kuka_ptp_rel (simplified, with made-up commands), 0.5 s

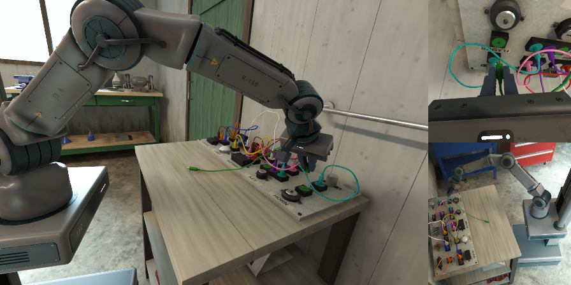R joints 35 46 33 72 3 39 -49, 771 -112 108, 53 29 -80, -50 86 -3, 12. Torso joints 388. Base. Camera 386 -521 318, 24 92 -31, 97 -23 7

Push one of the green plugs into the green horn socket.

PTP_REL {A1 -0.10, A2 2.69, A3 0.10, A4 1.15, A5 0.29, A6 -3.90, A7 -0.91}
GRIP(0.3)
